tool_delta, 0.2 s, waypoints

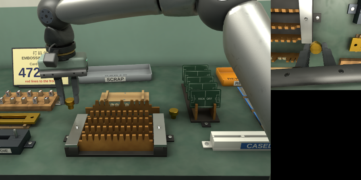R -184 347 618, 0 100 0, -100 0 -8, 25. Camera 1239, -1 47 88, 100 3 0

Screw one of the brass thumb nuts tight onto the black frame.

R544485500501501487476
